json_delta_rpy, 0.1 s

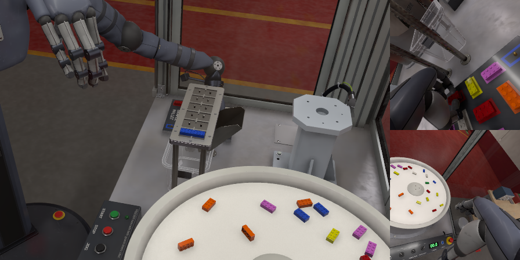R 611 -11 1379, 0 0 -100, 100 0 0, 96, tips 15 -12 123, 21 106 124, 4 106 125, -13 107 122, -28 104 102. L 317 620 737, 14 8 -99, -63 77 -3, 4, tips 17 -33 106, 18 -59 108, 6 -45 63, -10 -43 56, -22 -42 51. Base. Camera 1146 -296 1721, -55 56 -62, 68 73 6

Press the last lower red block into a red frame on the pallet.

{"left": {"position": {"x": -0.1, "y": 0.0, "z": -1.8}, "grip": 0.00, "thumb": {"thumb_x": 0.6, "thumb_y": 0.8, "thumb_z": 0.9}}}
